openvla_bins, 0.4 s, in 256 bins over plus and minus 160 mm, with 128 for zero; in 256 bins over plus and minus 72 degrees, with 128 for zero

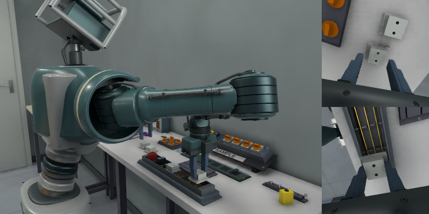R 123 211 817, 1 98 18, 82 -11 56, 35. L -76 145 1265, 2 98 19, -73 14 -67, 47. Base. Camera 1288, -1 -98 -18

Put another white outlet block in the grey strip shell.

130 136 132 128 128 128 58 128 128 128 128 128 128 108 128 128 128
